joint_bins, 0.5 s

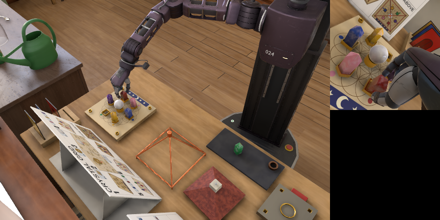R joints 104 74 -123 77 90 -35 13, 526 -484 59, 1 0 -100, 99 -13 1, 20, tips 12 17 104, 13 62 105, 6 37 57, -8 34 51, -18 33 46. Torso joints 572. Base. Camera 1073 186 881, -52 -42 -75, -59 81 -5

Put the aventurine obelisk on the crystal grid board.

147 135 135 155 105 103 150 65 128 128 128 128 128 128 128 128 132 128 128 130 129 127 130 128 128 128 128
